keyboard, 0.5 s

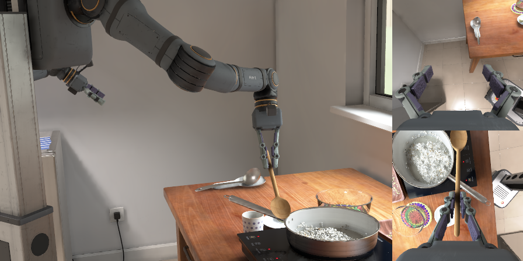R 185 378 1398, 1 94 -34, -100 0 -1, 11. L -374 274 2046, 74 65 19, 17 9 -98, 106. Camera 632, -1 20 98, 100 5 0

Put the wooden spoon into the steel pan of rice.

R> d55 f51 s10 k3 q19 x11
